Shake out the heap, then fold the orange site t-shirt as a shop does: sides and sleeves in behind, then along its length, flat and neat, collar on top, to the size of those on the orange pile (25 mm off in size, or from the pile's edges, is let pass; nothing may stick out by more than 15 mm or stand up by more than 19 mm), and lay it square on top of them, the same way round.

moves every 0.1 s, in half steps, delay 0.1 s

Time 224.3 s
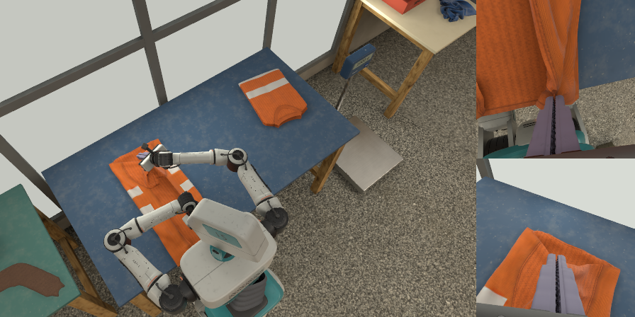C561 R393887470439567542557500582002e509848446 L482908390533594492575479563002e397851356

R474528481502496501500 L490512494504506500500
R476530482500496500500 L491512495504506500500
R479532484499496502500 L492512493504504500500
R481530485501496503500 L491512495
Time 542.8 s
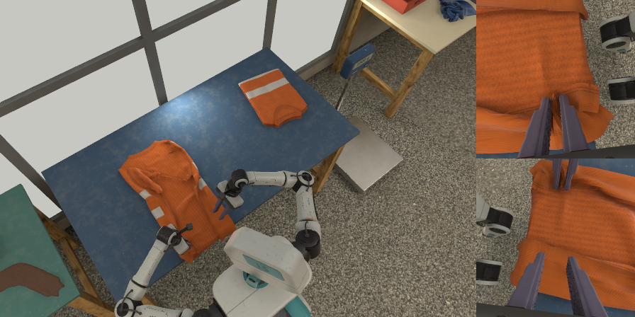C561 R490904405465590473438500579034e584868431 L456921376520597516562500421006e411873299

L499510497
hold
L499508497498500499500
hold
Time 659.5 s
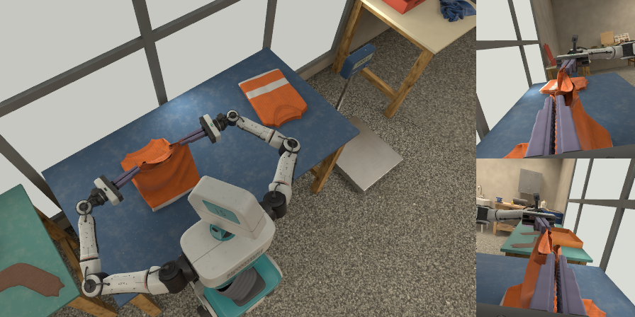C561 R446855472413505450450496587005e571861470 L405855439569505572572504430003e378869321

hold
hold
hold
hold
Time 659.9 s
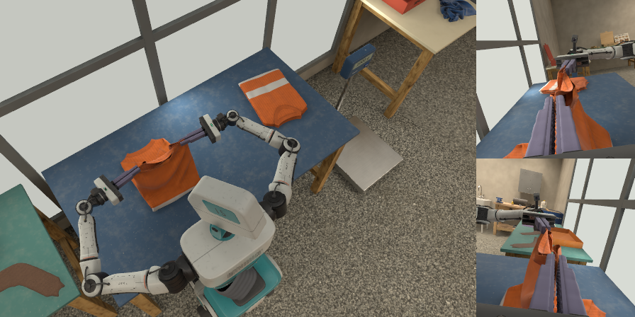C561 R446855472413505450450496587005e571861470 L405855440569505572572504430003e378869321

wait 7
R497504505497502498500 L495504504497498498500
R492510509494502494500 L492510507494498494500
R490514510492502493500 L490514510492498493500
R489512512491504492500 L489514512491496492500
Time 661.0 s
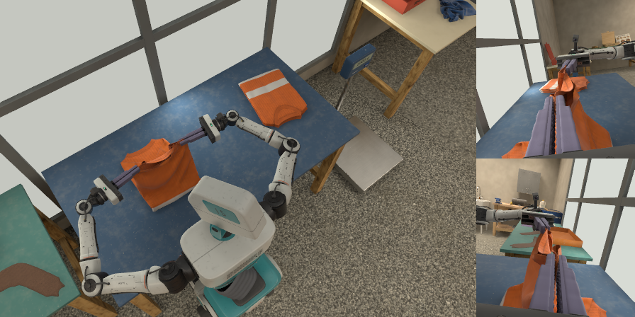C561 R445857473413506451451499587005e569861470 L404857441569506572572500431003e378869322

R489512512490504494500 L489514512491496492500
R489514512491504492500 L489516512491496492500
R486518513489504491500 L488516514491496492500
R485518515489504491500 L487518515489494491500
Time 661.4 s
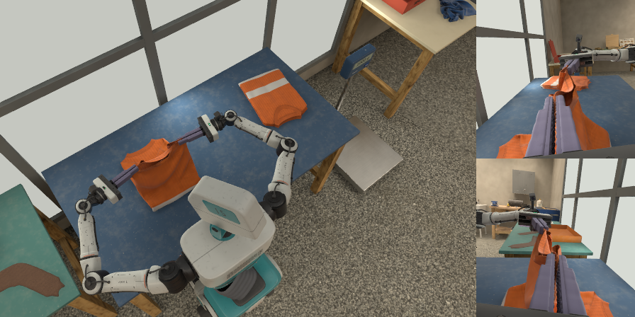C561 R443860476412507453453509588005e567861471 L401860443567507574574491433003e378869324

R486518517487504490500 L484520516487494490500
R484520516487506490500 L484518516488496489500
R484522516487506490500 L484520516488496489500
R484522516487504490500 L486522517487494490500
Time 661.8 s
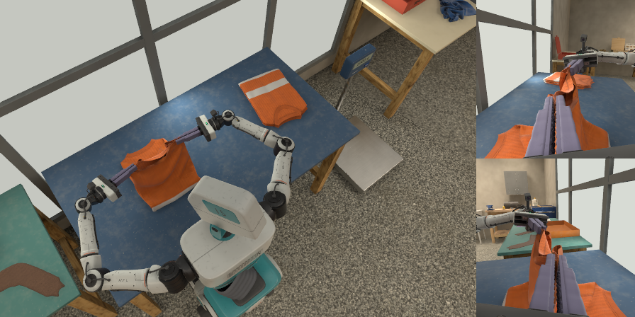C561 R439864479411509455457520588005e563862471 L398864447565509575575479437003e378870327

R483522518485504489500 L484524516487494490500
R483524518486506488500 L484524516486494488500
R483526518486506488500 L485526519486494488500
R485526519484508488500 L482526520485492489500
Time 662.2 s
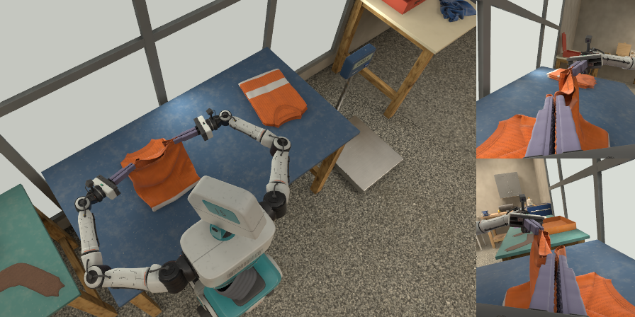C561 R436869483410511457462533587005e559862472 L394870451563511577575467443003e379870330

R482528520485508487500 L480528519484492488500
R482530520485510487500 L482528520484490488500
R482530520485510487500 L482530520484490488500
R482532520485510487500 L482530520482490487500
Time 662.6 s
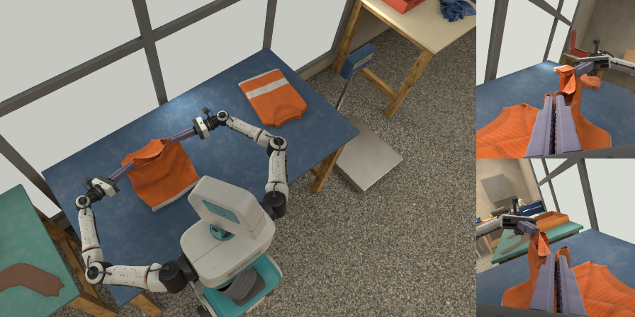C561 R432876487409515461472546584005e555863472 L390876455559515579575454453003e379870333

R481530521485510485500 L480530519482490487500
R482532520484510484500 L480532519482490487500
R482532520484512484500 L480534519482490487500
R482534520485512487500 L482534520482490487500
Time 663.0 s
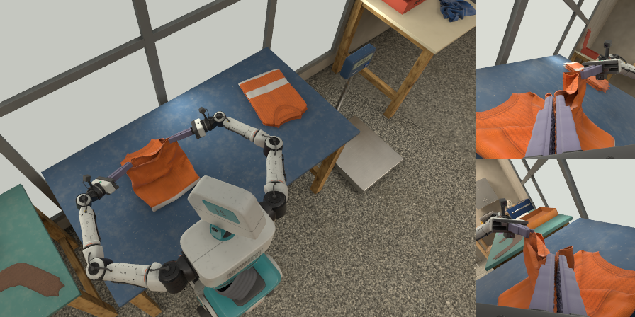C561 R428883492408521466483559579005e551862473 L386883459555521581573441465003e379870337

R482532520485510487500 L484532521484488488500
R485534519484510484500 L485532519484488488500
R485530519484512484500 L485532519482488487500
R485530519483512486500 L483532518482488487500
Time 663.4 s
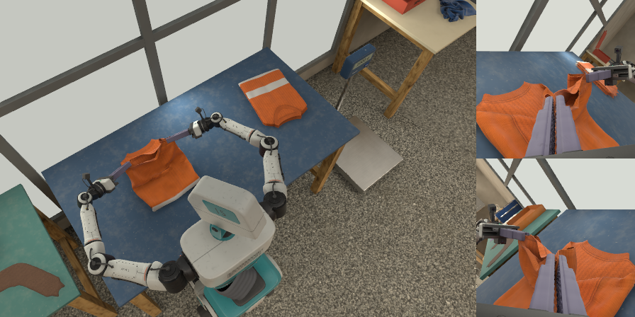C561 R424890496408527470497569572004e546862473 L383890464551526582569431479003e380869341

R483530518483512486500 L483530518482488487500
R486532517483514486500 L486530517482486487500
R486530517485514487500 L486528517482486487500
R486530517485514487500 L487530518482486487500
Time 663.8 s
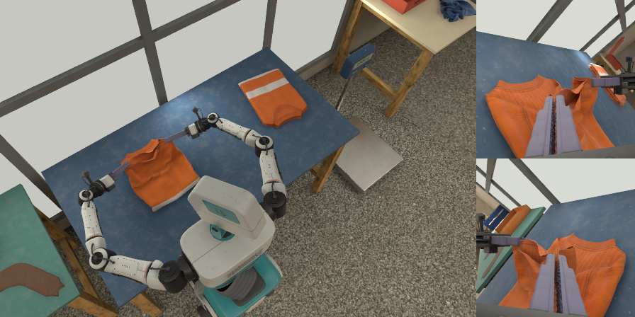C561 R421897500409533475511578562004e540862472 L379897467546533582563423496003e381868345

R486528517484514484500e476490498 L488530516482486487500
R488528516484514484500e476490498 L487528515484488488500
R489526515485512487500e475492495 L488526514484488488500
R490528513486512488500e474496497 L489526515485488487500
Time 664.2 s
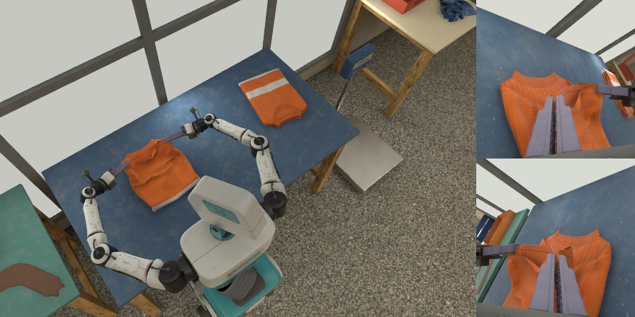C561 R418903504411540479525583550004e535860471 L377903471542540582555417512003e382867350

R490524513485512489500e475498495 L489524512486488488500
R490522513485512489500 L490522510486488488500
R490522513485512489500 L490522510486488488500
R493520512486512492500 L491522511488488489500
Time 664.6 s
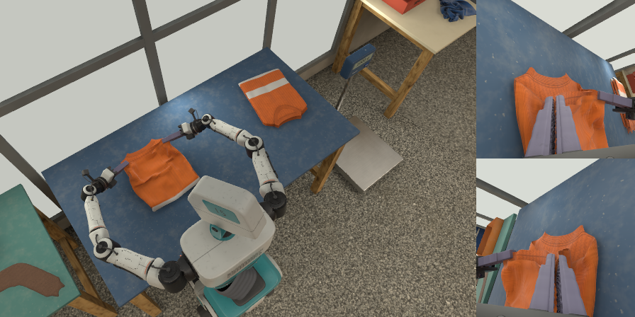C561 R416908506412545482536585538004e529860470 L374908474539545581545415526003e384867355

R494520510488510493500 L492520509490490490500
R494518510488510493500 L493518508490490490500
R493516508488510493500 L493516508491490491500
R496514507488508493500 L492514507491492491500
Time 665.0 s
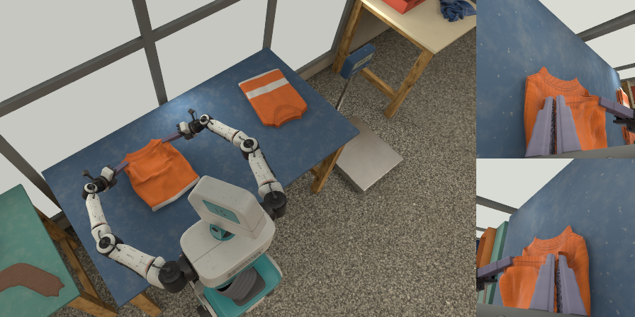C561 R414912509414548484543586526004e525861468 L373913476536548580536414536003e386867358

R494514506490508494500 L494514506491492491500
R494514506491508495500 L495512504493492492500
L498506503
L499502502
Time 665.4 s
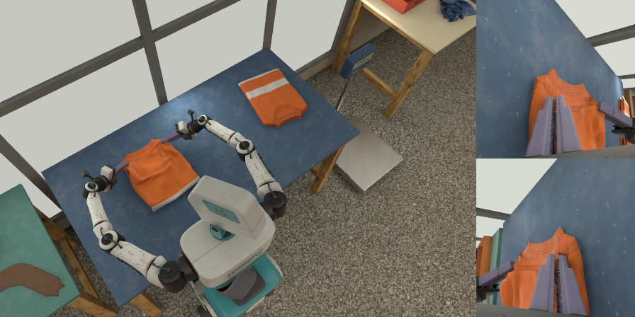C561 R413915510415550485547586518004e521862467 L372915477535550579528414542003e387867361

hold
hold
hold
R499500502498502499500 L499500502
R498502503 L498500503498498499500
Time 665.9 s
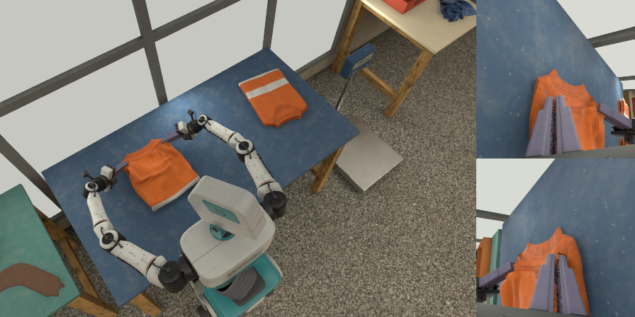C561 R413915510415550486548586517004e521862467 L371915477535550579528414542003e388867361

R497502505498504499500 L497500505499496497500
R497502505497506501500 L497502505499494497500
R497500505497506501500 L497502505499494497500
R496500507497506501500 L497502505498494499500
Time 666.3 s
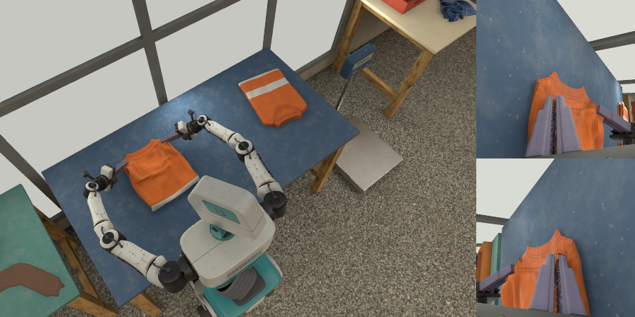C561 R413915511414550488548587514004e521863467 L371915478533550580525414544003e388867362

R496500507498504499500 L497502505498494499500
R497502505498504499500 L495500504499494497500
R498502503498506499500 L495500504501496498500
R498500503 L497500505501496498500
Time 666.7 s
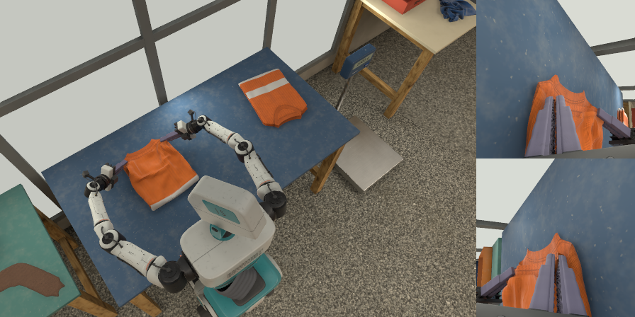C561 R412916512414550490549587511004e521862467 L370916479530550581523413545003e388867361

hold
R499500502
hold
hold
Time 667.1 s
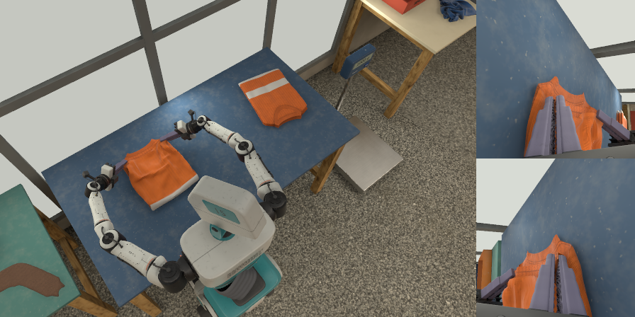C561 R412916513414550490549587511004e521862467 L370916480530550582522413545003e388867361

hold
hold
hold
R499502497
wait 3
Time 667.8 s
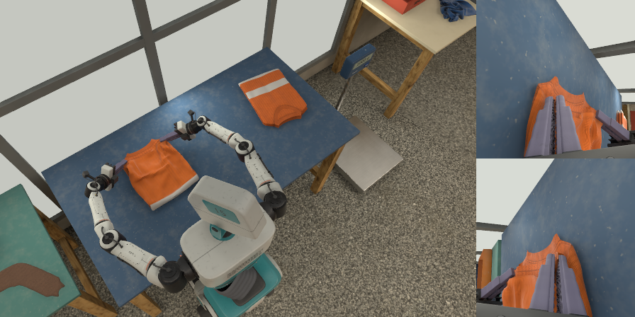C561 R412916512414550490549587511004e521862467 L370916480530550582522413545003e388867361

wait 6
R500498500498500499511 L500500500500500500512
R500496500498500499521 L500496500500500500522
R500494500 L500494500
R500494500 L500494500
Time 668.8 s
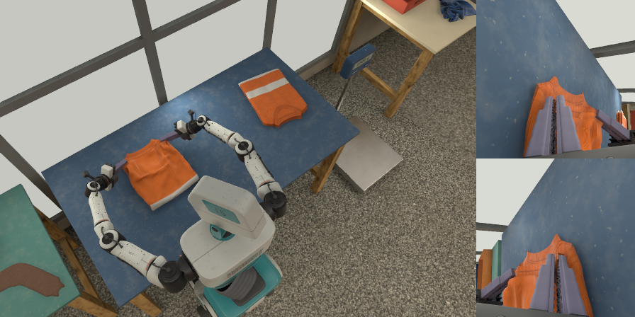C561 R412915512414550490549586510010e521862467 L370915480530550582522413545011e387867361

hold
R500498500 L500498500
hold
hold
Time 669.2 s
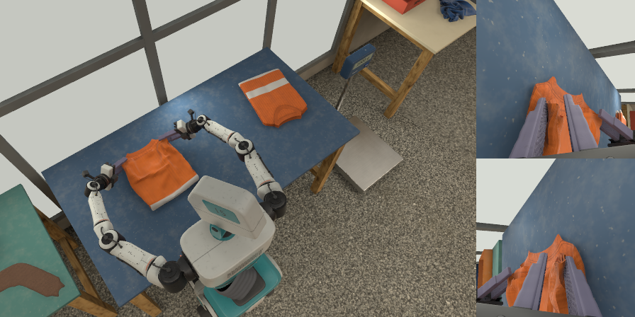C561 R412914512414550490549586510025e521862467 L370914480530550582522413545025e387867361

hold
R503500502 L497502498
R505500503 L496502495
R506500506 L496500495
R506500506502500501500 L494500494
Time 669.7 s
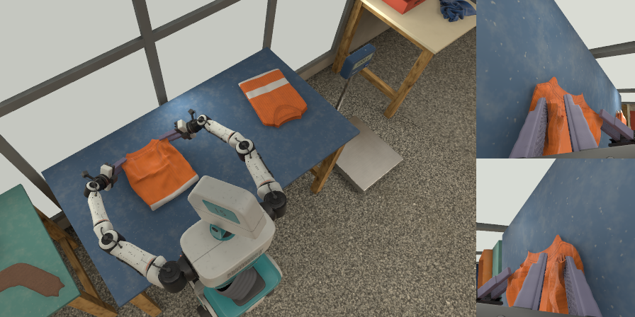C561 R413914513414550490549586510025e521862467 L369914479530550582522413545025e387867360

R509500505 L492500493
R510500506 L493500492
R510498506 L491500491
R509500505 L491500491
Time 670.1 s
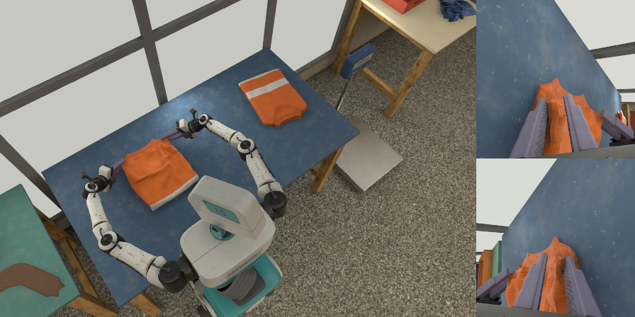C561 R415914514414550491549587511025e523862468 L368914477530550582522413545025e386867359

R510500506 L490500490
R511500509500502500500 L491500491497500501500
R513500510 L490500490
R516500509 L488500489
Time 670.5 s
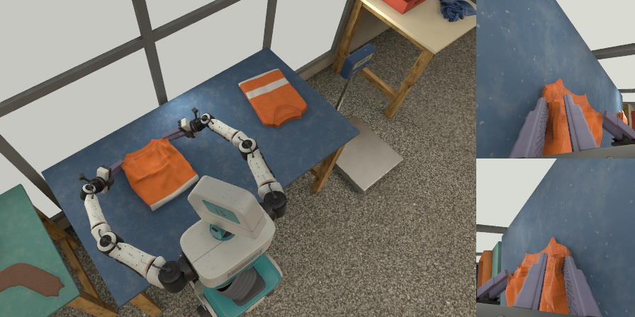C561 R417914516414550491549587510025e525861469 L366914475530551581522414546025e386866358

R517500507 L485500487
R519498511501500498500 L485500485
R521498512 L484498484497500501500
R521498512 L482498483
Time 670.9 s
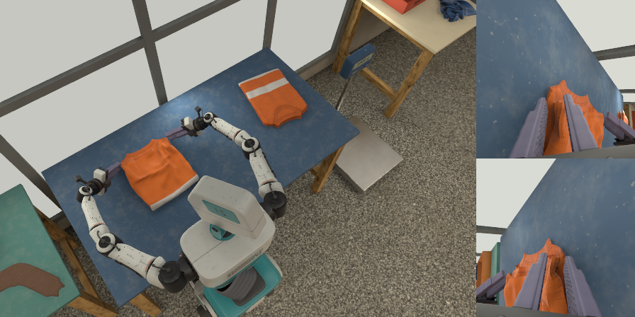C561 R422914518414551492550586511025e528861470 L362914472529551581522414547025e385866357

R521498512499500497500 L482498483
R521498512 L485500482499500502500
R517498510 L490498485497500501500
R514498508501498498500 L493496487497500501500
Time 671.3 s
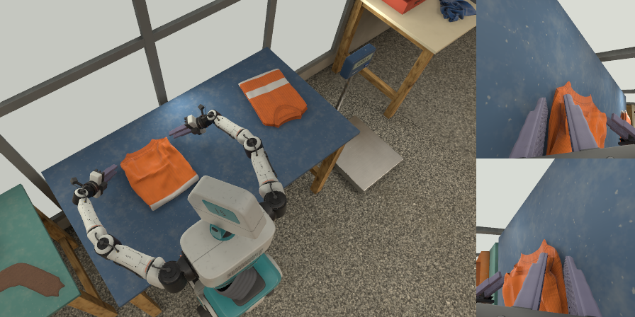C561 R426914520415552491551586511025e530860470 L359914468529553580523415548025e384865355

R510498503506496497500 L495496488499504506500
R503496499512494495503 L499496490499506513503
R503494499519490495500 L502494492498510520500
R504490497525488493504 L502490492500512525500
